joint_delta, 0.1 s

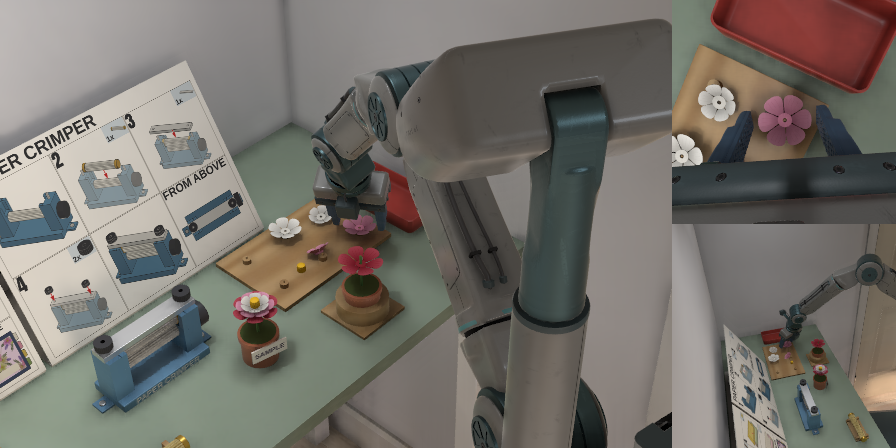R joints 16 53 1 82 -26 29 -125, 696 -223 37, 25 -28 -93, -75 -66 0, 63. Torso joints 519. Camera -467 574 1158, 66 -42 -62, -57 -82 -4

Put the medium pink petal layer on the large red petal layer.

R500500500500500500500486
